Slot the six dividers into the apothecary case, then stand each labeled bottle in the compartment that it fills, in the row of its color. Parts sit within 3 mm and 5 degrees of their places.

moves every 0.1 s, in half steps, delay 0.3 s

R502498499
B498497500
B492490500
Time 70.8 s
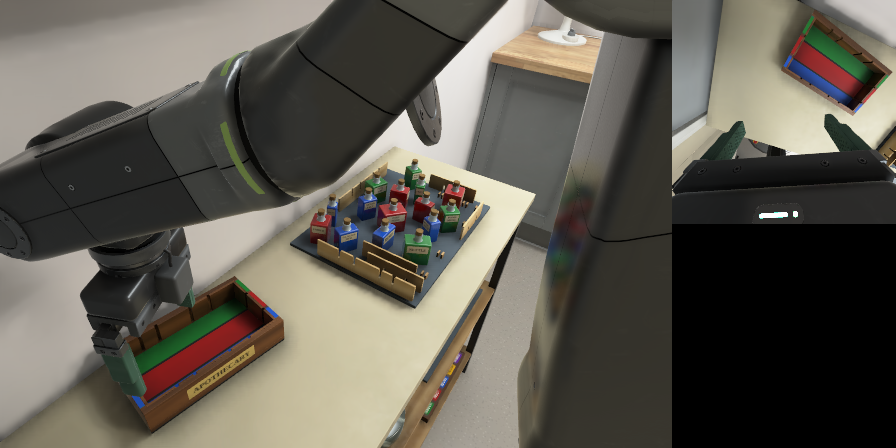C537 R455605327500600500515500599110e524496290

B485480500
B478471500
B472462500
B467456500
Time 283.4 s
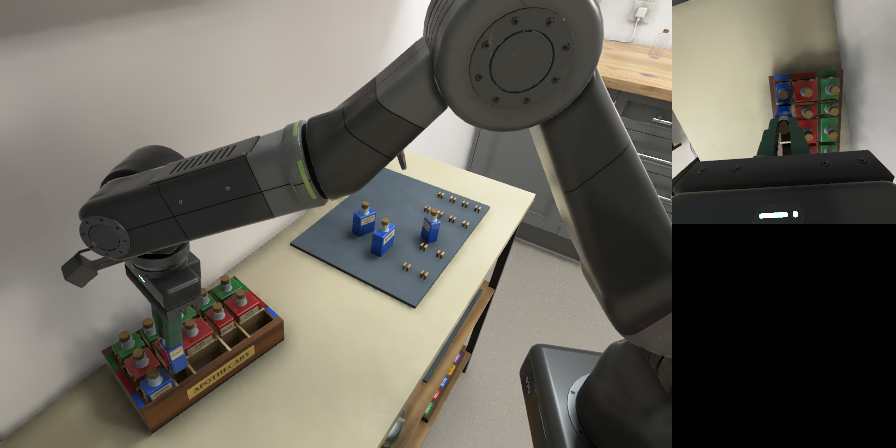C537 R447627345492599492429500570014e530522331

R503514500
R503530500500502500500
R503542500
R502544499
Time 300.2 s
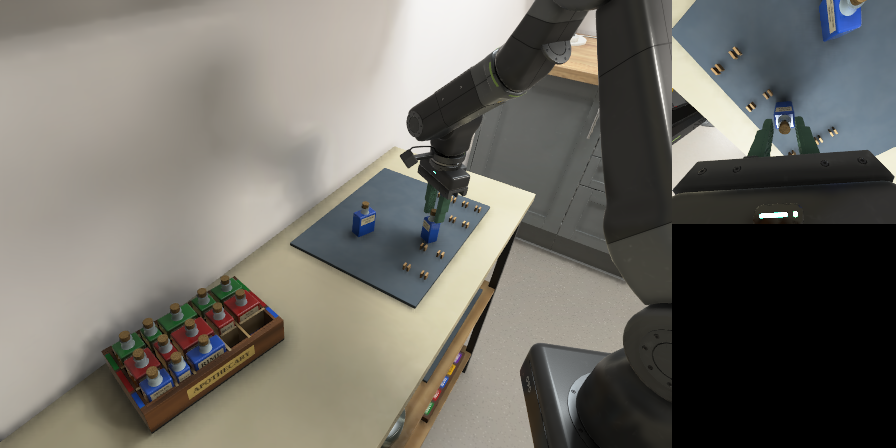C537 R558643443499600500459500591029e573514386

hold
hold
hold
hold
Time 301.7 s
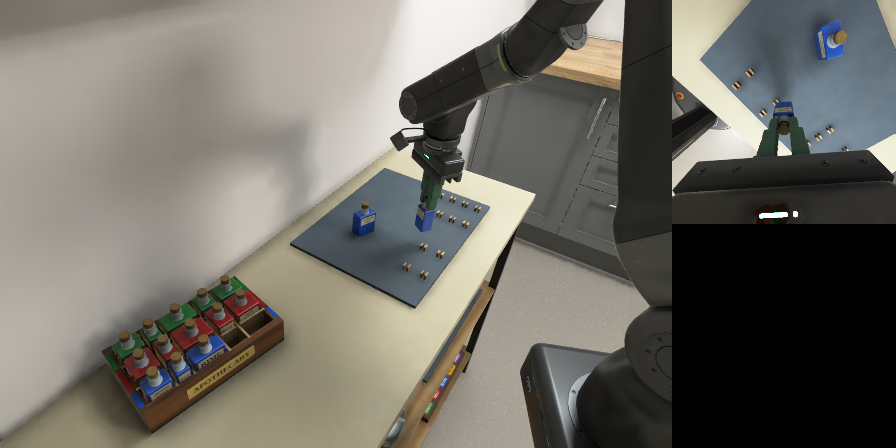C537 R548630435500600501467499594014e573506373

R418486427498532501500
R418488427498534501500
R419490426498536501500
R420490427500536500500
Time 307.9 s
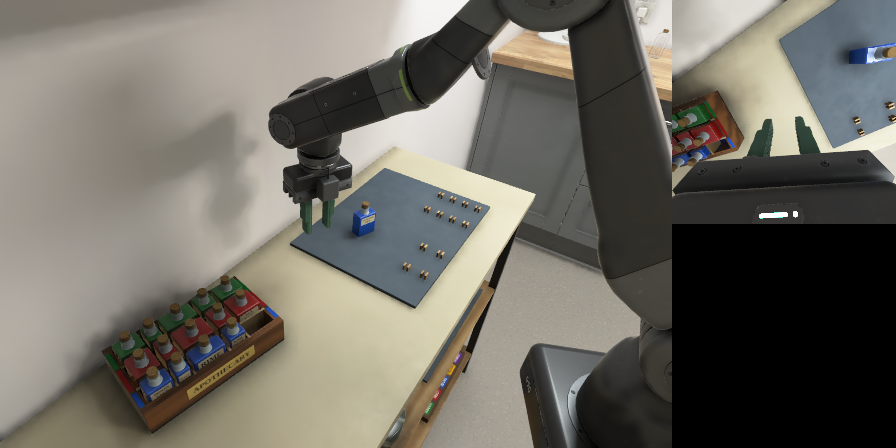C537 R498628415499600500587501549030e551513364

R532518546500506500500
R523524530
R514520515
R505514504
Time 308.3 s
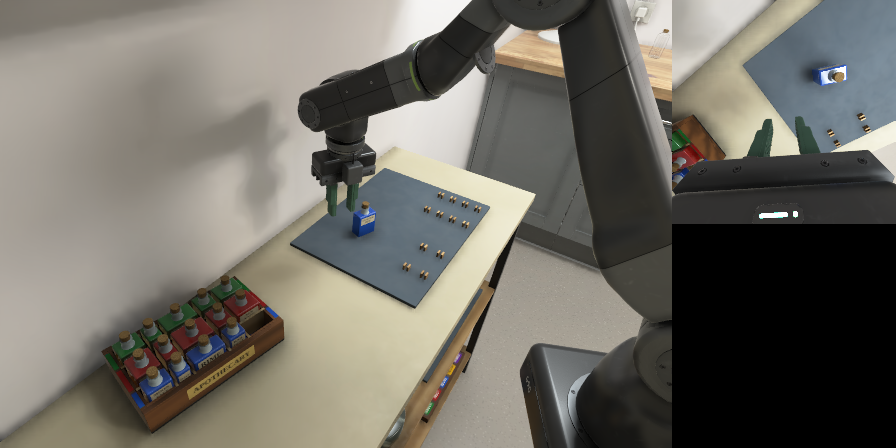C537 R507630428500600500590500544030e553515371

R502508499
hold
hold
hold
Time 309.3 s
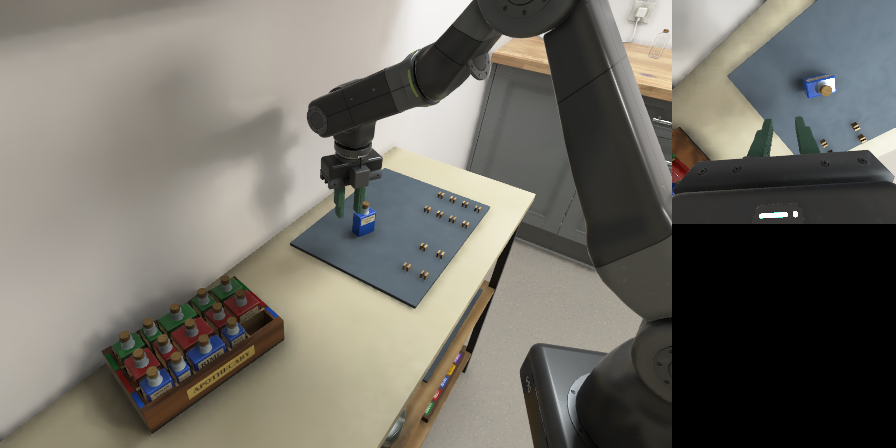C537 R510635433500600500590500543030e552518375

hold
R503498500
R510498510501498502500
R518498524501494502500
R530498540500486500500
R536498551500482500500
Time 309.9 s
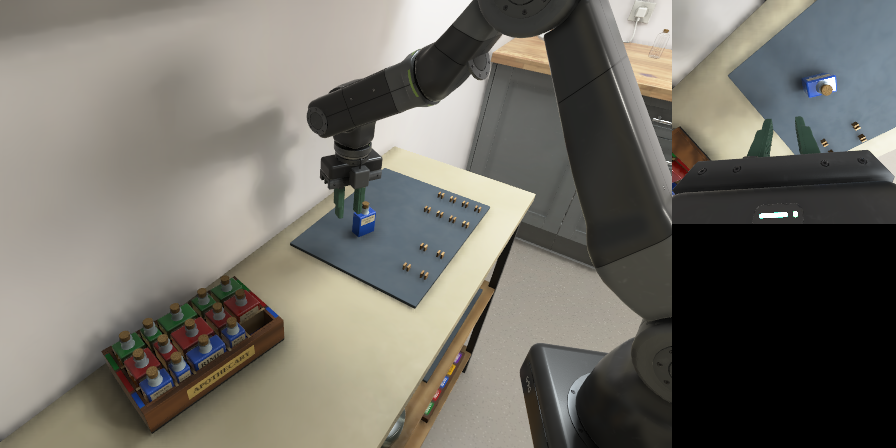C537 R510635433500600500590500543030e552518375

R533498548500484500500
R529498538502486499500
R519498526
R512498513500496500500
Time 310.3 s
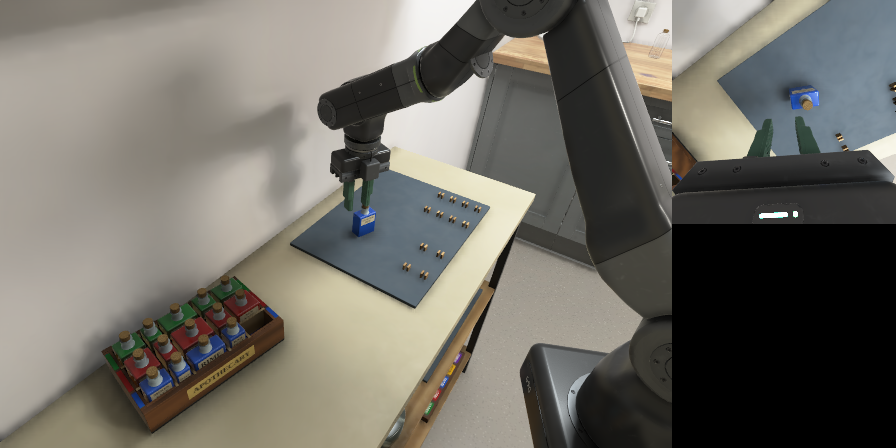C537 R516635441499600500586501551030e555519380

R508498507
hold
hold
hold
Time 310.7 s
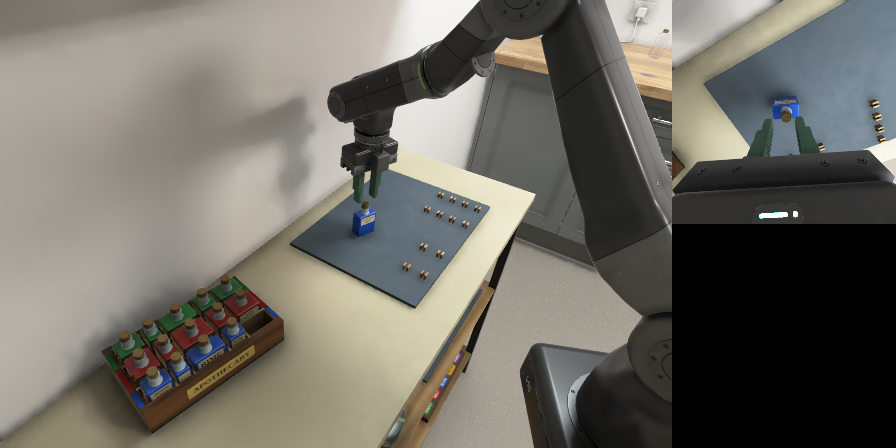C537 R520635448500600500582500557030e556520383

R500510497
R502522499
R502530499
R503530498
R500522497
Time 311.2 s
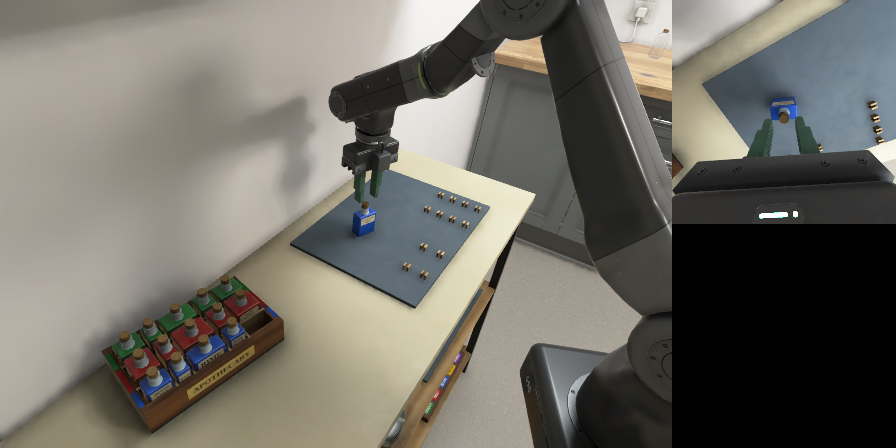C537 R520636448500600500582500557030e556521384

R500514497
hold
hold
R502498499500500500470
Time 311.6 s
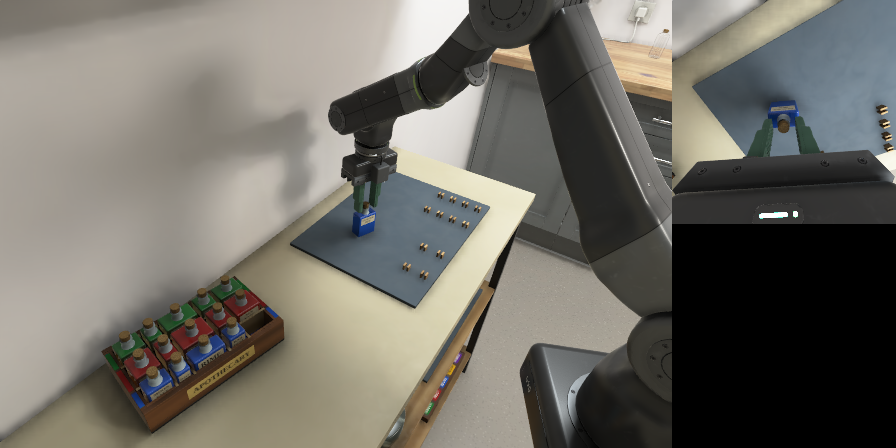C537 R520642448500600500582500557030e554524386

hold
hold
hold
hold
hold
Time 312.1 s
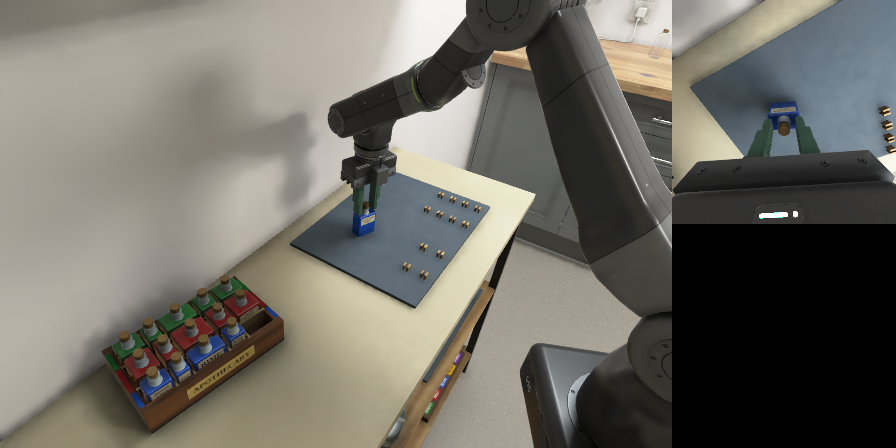C537 R520643448500600500582500557030e554525387

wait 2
R503482498
R502462496
R495444486
R485434474
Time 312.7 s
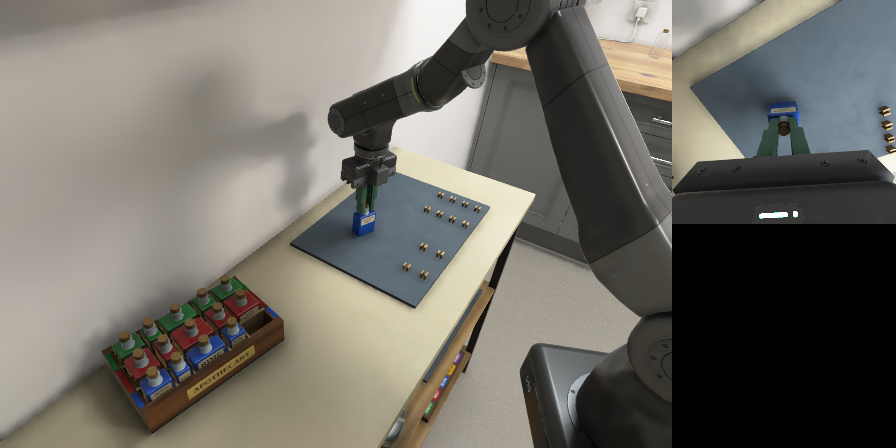C537 R520643448500600500582500557014e554525387

R471436452500498500500
R458446431501496502500
R450458417500496500500
R450464413500494500500
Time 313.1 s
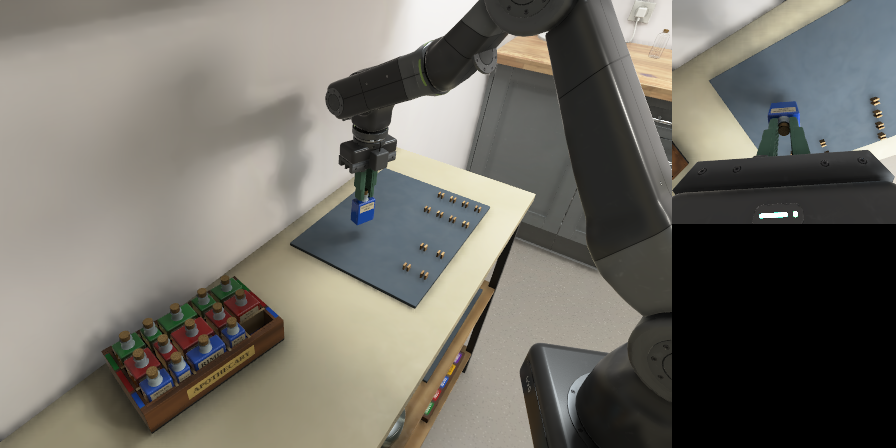C537 R517630443500600500582500557014e557517379

R448472411500494500500
R447476410500494500500
R446480408500492500500
R446482408498492501500
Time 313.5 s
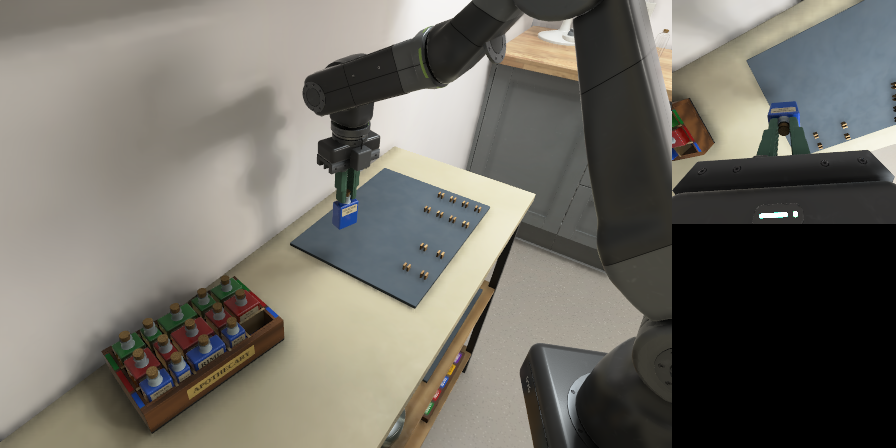C537 R506622424500600501580500561014e556511366

R447482410498492501500
R447484410500492500500
R444486409500492500500
R444490409498492501500
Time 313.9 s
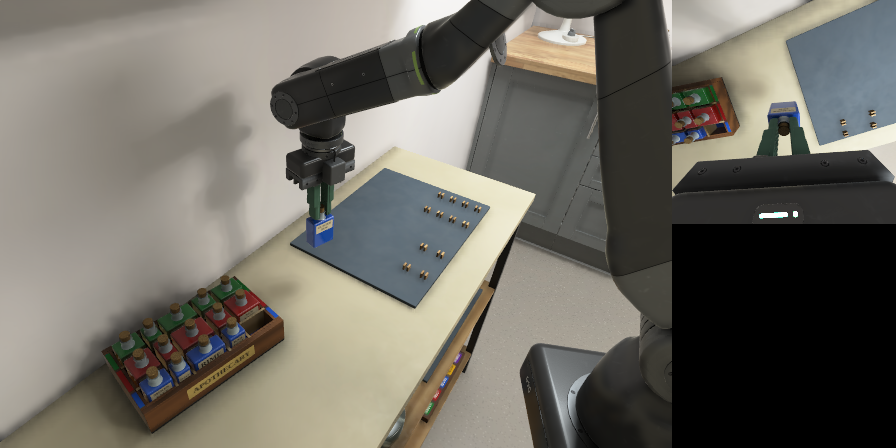C537 R495619407500600500576500564014e554509358

R447496410498494501500
R448502411500494500500
R454514422
R462524436498498501500
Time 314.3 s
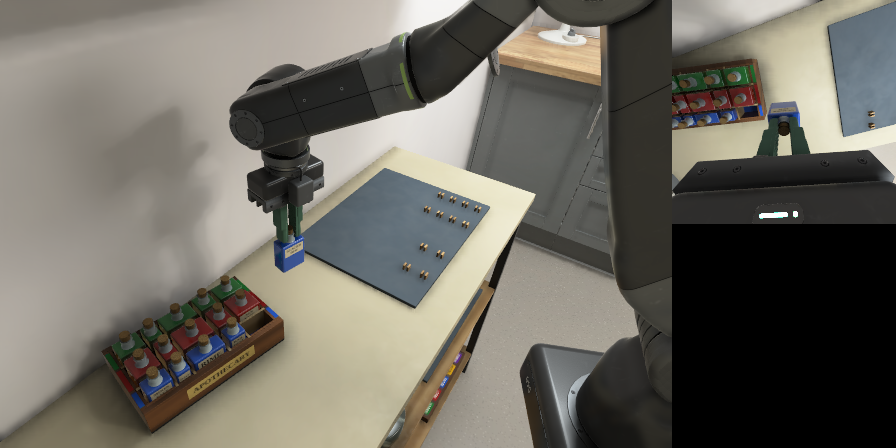C537 R483617388500600500573500569014e550508348

R475532456498498501500
R486536475
R494530489
R499520496
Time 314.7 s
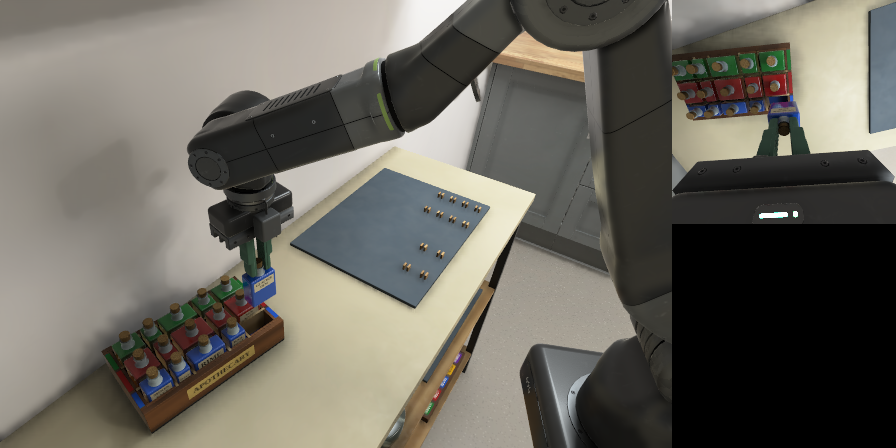C537 R473621372500600500571500571014e545511341

R502508499
hold
hold
hold
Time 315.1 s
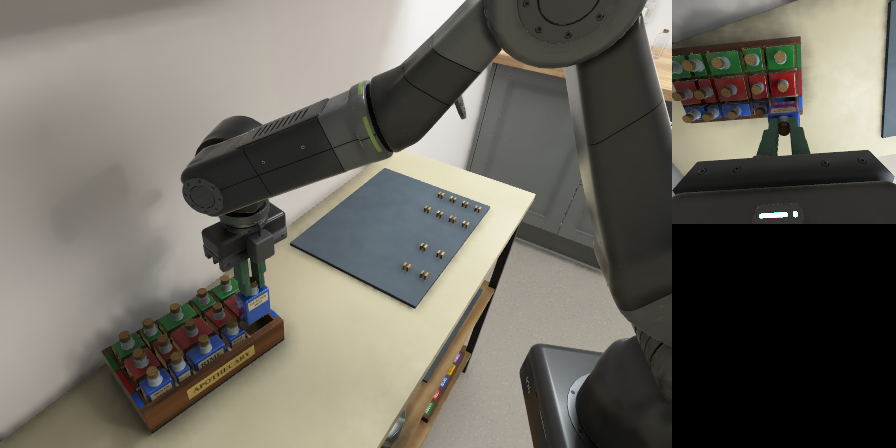C537 R472627370500600500570500571014e541514340

R503498500
hold
R503498500
R503498500
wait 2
R501512502
R501530502
R502542499
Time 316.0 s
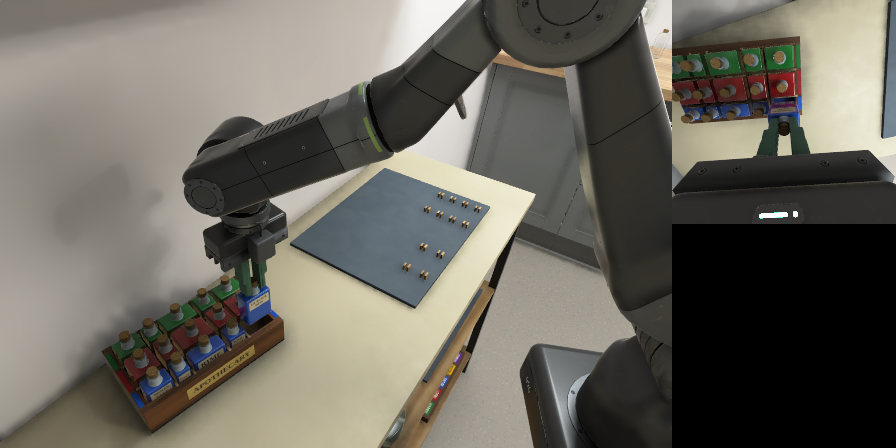C537 R472627370500600500570500571014e541514340

R502546499
R502542499
R503538500
R502526499
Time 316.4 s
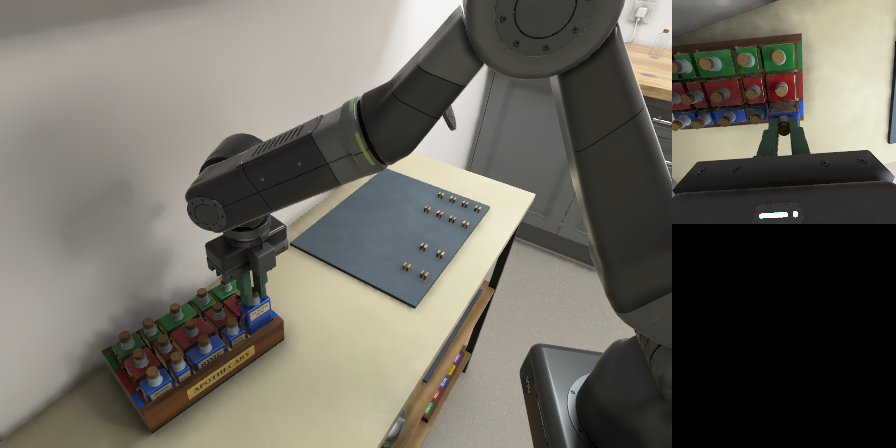C537 R472635370500600500570500571014e537517341

R502516499500500500511
R502506499
hold
hold
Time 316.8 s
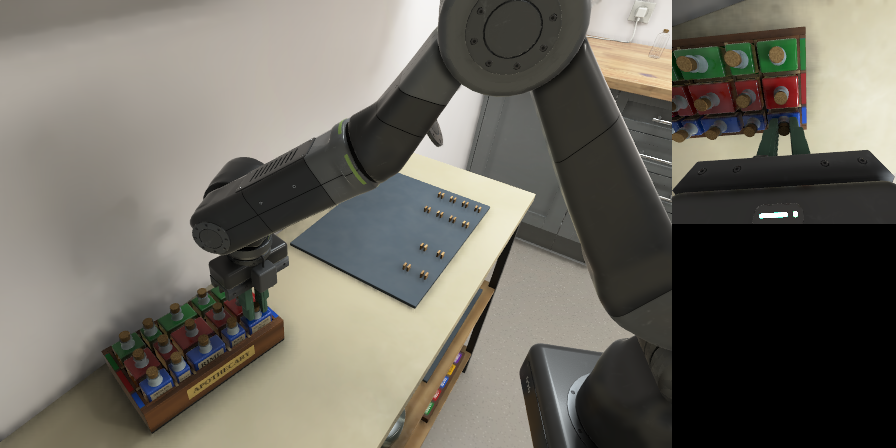C537 R472642370500600500570500571014e534520342

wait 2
R503482500
R503462500
R502438499
R506422498500500500534
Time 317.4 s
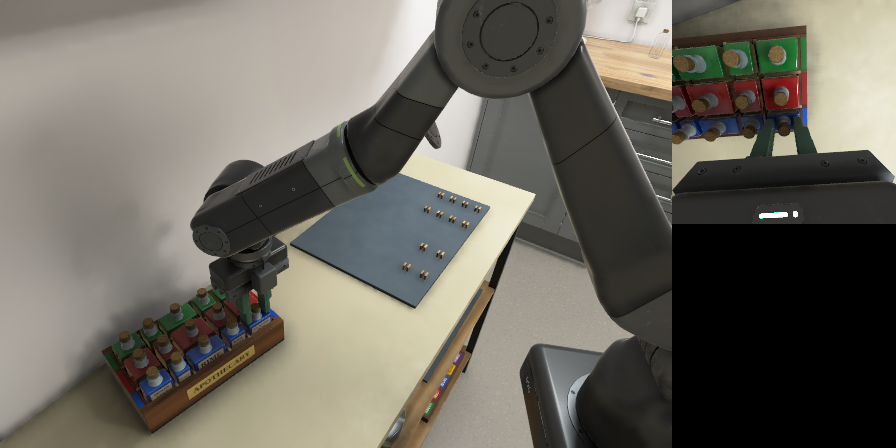C537 R472642370500600500570500571025e533520342

R520412493
R538416487
R554434482
R563458480
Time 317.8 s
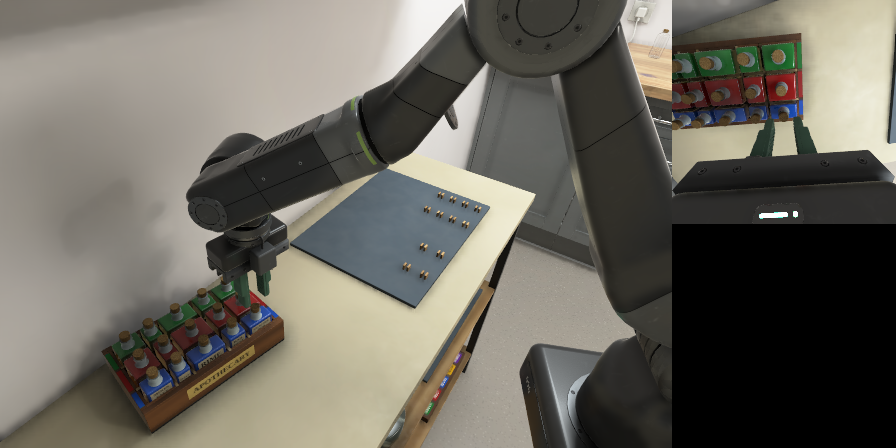C537 R472630370500600500570500571025e539515341

R561476482
R551488484
R534496489
R522498493
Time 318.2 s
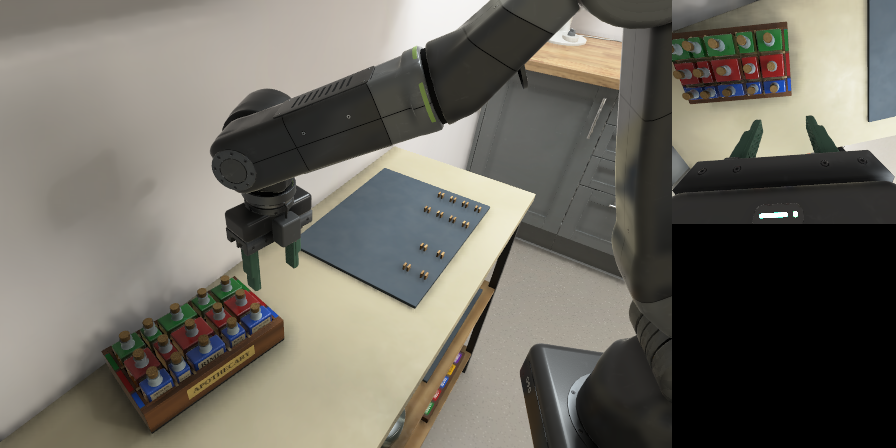C537 R483616367500600500570500571059e553505338

hold
hold
hold
hold
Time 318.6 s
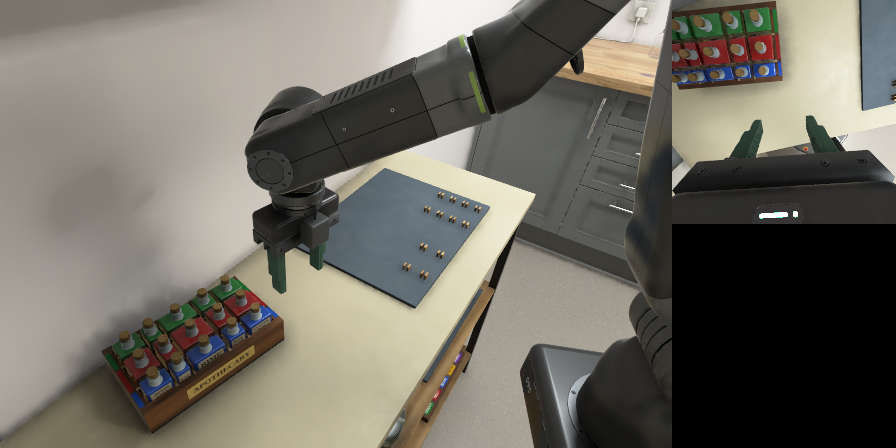C537 R491615364500600500570500571059e560501336

hold
hold
hold
hold
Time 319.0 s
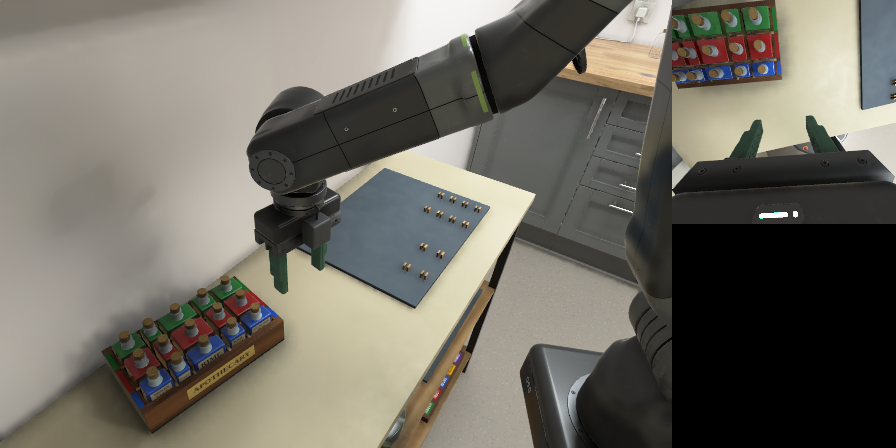C537 R491615364500600500570500571059e560501336

hold
hold
hold
hold
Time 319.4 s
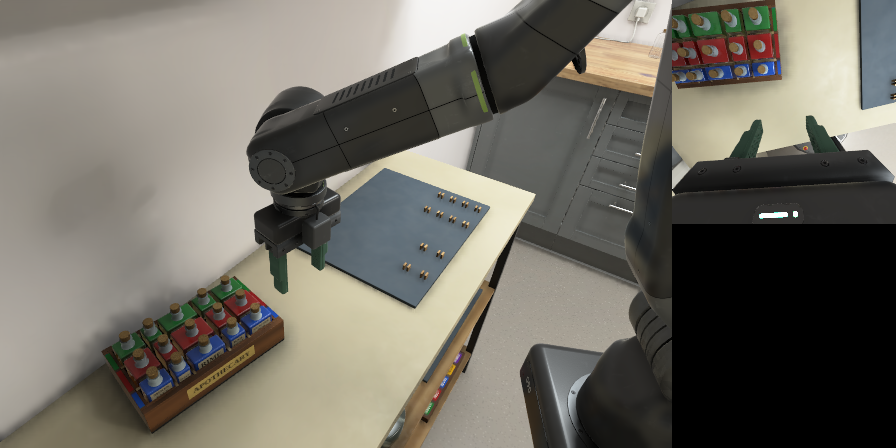C537 R491615364500600500570500571059e560501336

done
